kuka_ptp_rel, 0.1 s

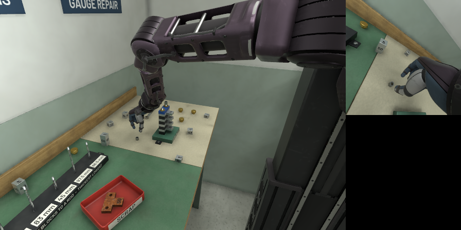R joints 109 104 124 68 -47 -33 -106, -202 -628 908, 0 0 -100, -34 -94 0, 15, tips 12 20 105, 13 58 106, 6 36 62, -8 34 55, -18 33 50. Torso joints 818. Base. Camera 413 -270 1344, -84 -28 -47, -32 95 2

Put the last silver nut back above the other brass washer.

PTP_REL {A1 2.65, A2 0.30, A3 -2.88, A4 -0.79, A5 0.41, A6 0.04, A7 0.23}
GRIP(14.7)
SET_torso({t1 -1.1})
